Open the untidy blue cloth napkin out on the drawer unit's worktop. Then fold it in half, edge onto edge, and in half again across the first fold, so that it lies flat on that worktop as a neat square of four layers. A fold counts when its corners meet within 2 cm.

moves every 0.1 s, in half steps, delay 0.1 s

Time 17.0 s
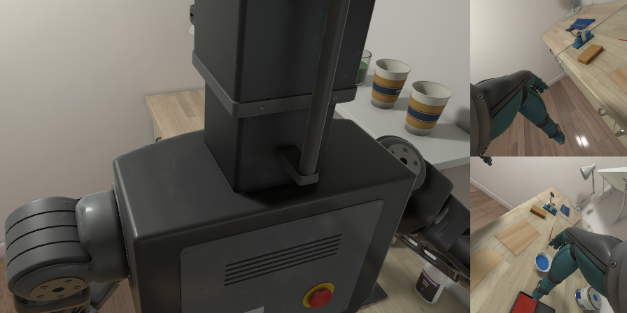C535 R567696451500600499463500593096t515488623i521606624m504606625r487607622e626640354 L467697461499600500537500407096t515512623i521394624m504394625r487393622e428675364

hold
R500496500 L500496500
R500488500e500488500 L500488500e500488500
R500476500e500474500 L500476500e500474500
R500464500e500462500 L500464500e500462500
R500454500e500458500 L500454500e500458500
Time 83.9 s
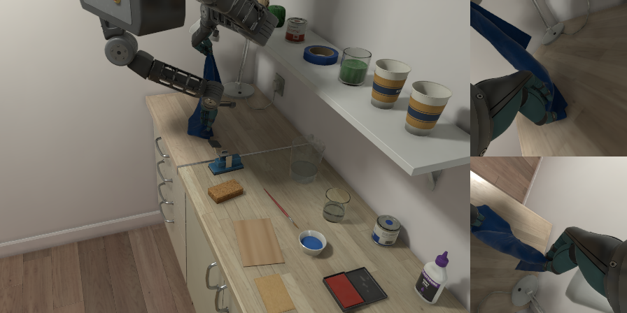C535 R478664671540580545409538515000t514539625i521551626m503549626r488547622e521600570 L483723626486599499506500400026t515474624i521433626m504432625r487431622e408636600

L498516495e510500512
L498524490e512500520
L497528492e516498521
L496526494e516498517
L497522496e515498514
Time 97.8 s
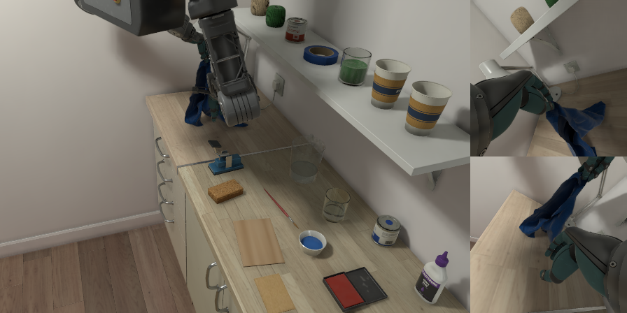C535 R486703609500600500498500600032t515523624i521570625m504570625r488571622e508631500 L478663656513598516439520424000t517453623i521436624m504448626r487447621e370610658

L515434492520506483500
L514432489520506483500
L513432491520504483500
L513434491519504485500
L515436492519506485500t499497499i500501500
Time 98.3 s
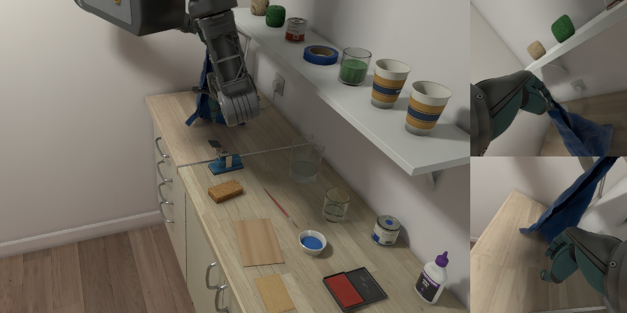C535 R486703609500600500498499600032t515523624i521570625m504570625r488571622e508631500 L482647655527591530440541431000t517453623i521436624m504448626r487447621e369609659

L513438491519506485500t499496498i500502500m500503499e506496505
L510450494515504488500t499497499i500501500
L506466496509502491500t498499499
L504484497504500496500
hold
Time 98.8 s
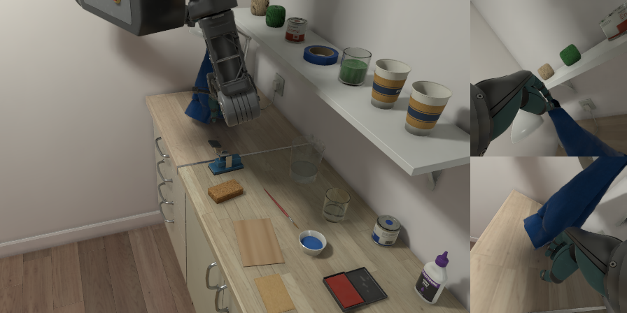C535 R487703609500600500498500600032t515523624i521570625m504570625r488571622e508631500 L485633653539583541443556440000t517453623i521437625m504448626r487447621e370608660

hold
hold
hold
hold
hold
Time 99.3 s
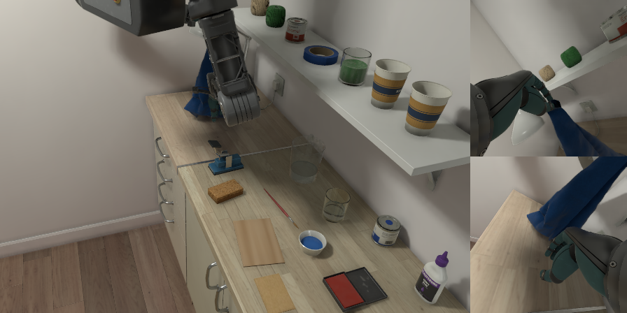C535 R486703609500600500498500600032t515523624i521570625m504570625r488571622e508631500 L485632653539582542444557441000t517453623i521437624m504449625r487447621e370609660

hold
hold
hold
hold
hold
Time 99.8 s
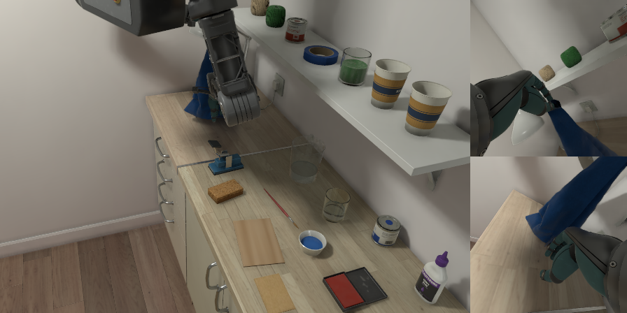C535 R486703609500600500498500600032t515523624i521570625m504570625r488571622e508631500 L485632653539582542444557440000t517453623i521437624m504449625r487447621e370609660

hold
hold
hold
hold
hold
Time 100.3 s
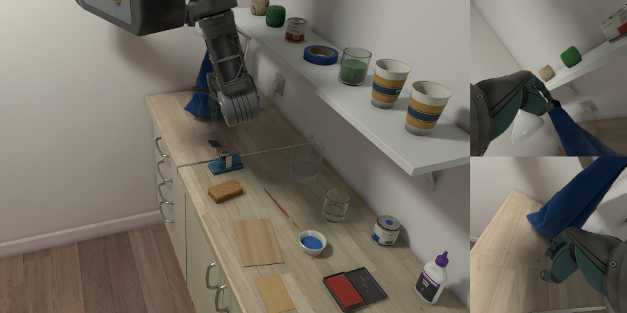C535 R486703609500600500498500600032t515523624i521570625m504570625r488571622e508631500 L485632653539582542444557440000t517453623i521437624m504449625r487447621e370609660

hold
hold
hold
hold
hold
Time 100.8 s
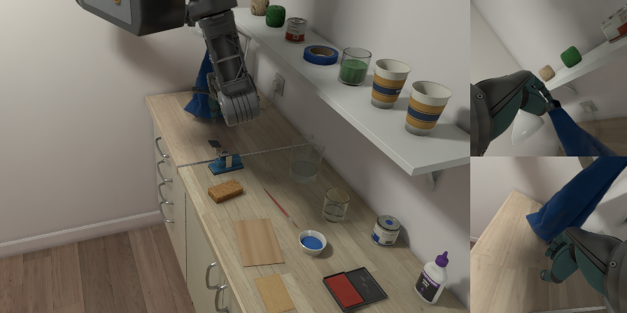C535 R486703609500600500498500600032t515523624i521570625m504570625r488571622e508631500 L485632653539582542444557441000t517453623i521437624m504449625r487447621e370609660

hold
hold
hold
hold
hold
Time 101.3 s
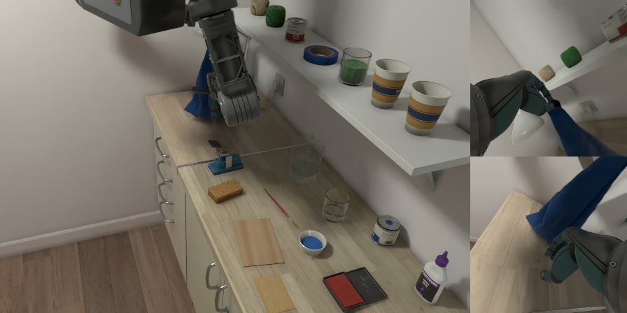C535 R486703609500600500498500600032t515523624i521570625m504570625r488571622e508631500 L485632653539582542444557440000t517453623i521437624m504449625r487447621e370609660

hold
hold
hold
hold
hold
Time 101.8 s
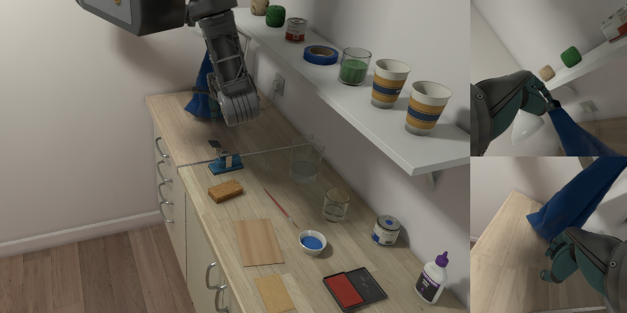C535 R486703609500600500498500600032t515523624i521570625m504570625r488571622e508631500 L485632653539582542444557440000t517453623i521437624m504449625r487447621e370609660

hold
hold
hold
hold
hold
R501506507502506505500
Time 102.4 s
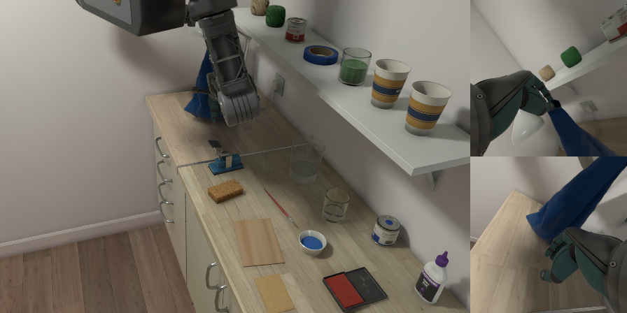C535 R486703609500600500498500600032t515523624i521570625m504570625r488571622e508631500 L485632653539582542444557441000t517453623i521437624m504449625r487447621e370609660

R504512513504512511500r500499500
R507518521506520519500t501504500i500497500m500499500
R510520525509526522500t500499500i501500500m500500501
R511522528508528524500t501504500i500498500m500499500
R511524528508528524500t500499500i499500500r500499500
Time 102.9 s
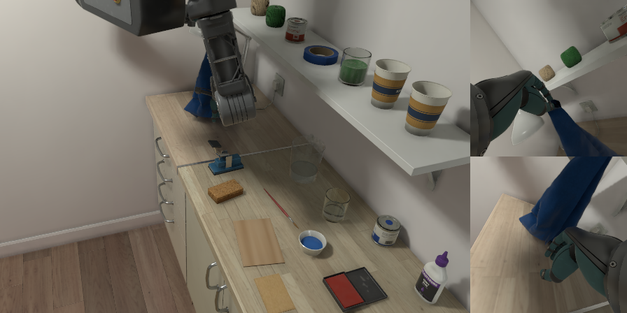C535 R487706614488599505511496599029t515525624i521569625m504570625r488570622e504633502 L485632653539582542444557440000t517453623i521437624m504449625r487447621e370609660

R510522530510528525500t500504500i500497500m500498499
R510522530510528525500t500498500i501500500m500499500r500499500
R510524530510526525500t500503500i500498500m500499500
R510524530510526525500t500499500i500499500r500499500
R511524528509528522500i499500500
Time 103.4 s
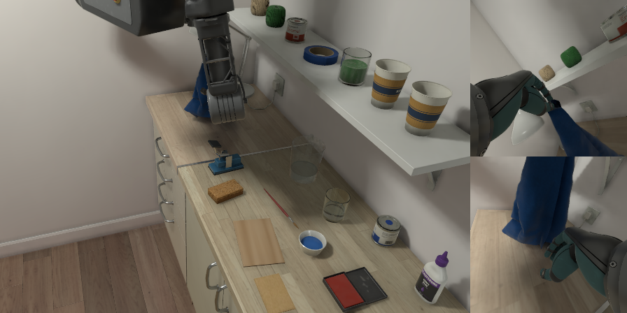C535 R489712622469593518536494593028t515526624i521568625m504569625r488569622e499635507 L485632653539582542444557440000t517453623i521437624m504449625r487447621e370609660

R509522527509528522500t500499500i500499500r500499500
R506524528510528525500i500501500m500499500
R509524527508526524500
R506520523508522520500
R504514518506518514500
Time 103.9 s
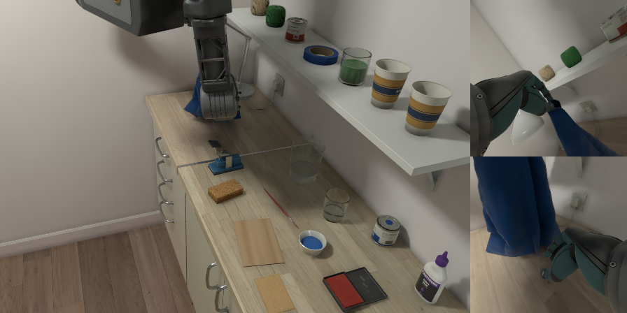C535 R491718630456583534559498581027t515526624i521567625m504568625r488568622e494636514 L485632653539582542444557440000t517453623i521437624m504449625r487447621e370609660

R503508508503510508500
R503502504501504503500
hold
hold
R496500509
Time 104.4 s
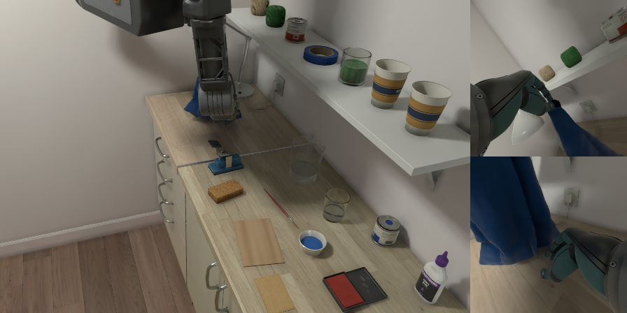C535 R492720632453579541565500576027t515526624i521568625m504568625r488568622e492636517 L485632653539582542444557440000t517453623i521437624m504449625r487447621e370609660

R493500519
R492500530
R493500532
R489500535
R487500534
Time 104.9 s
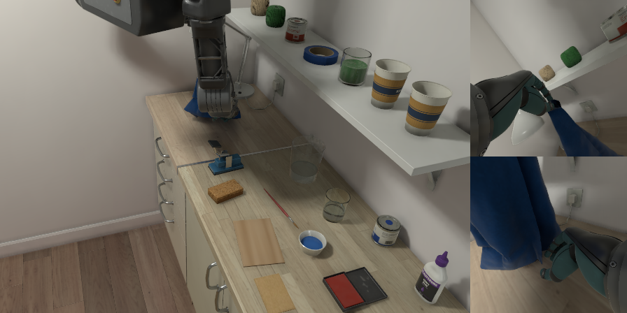C535 R490720638453579541565500576027t515526624i521568625m504568625r488568622e491636523 L485632653539582542444557441000t517453623i521437624m504449625r487447621e370609660

R491500531
R495500524
R498500513
hold
hold
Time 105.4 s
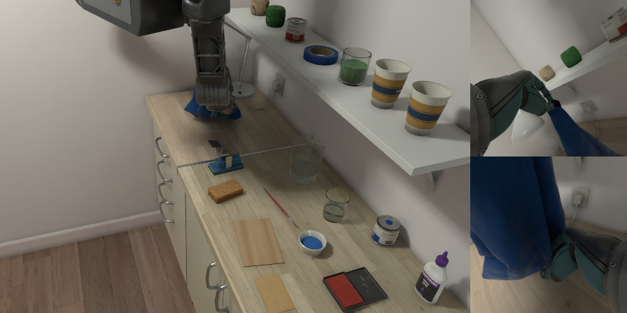C535 R488719645453579541565500576027t515526624i521568625m504568625r488568622e489635530 L485632653539582542444557441000t517453623i521437624m504449625r487447621e370609660

hold
R500500500
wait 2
Rt500501500i500498500m500498500r500498500
Rt500504500i500495500m500495500r500495500
Rr500495500
Ri500495500m500495500r500495500
Rt500503500i500495500m500495500r500495500
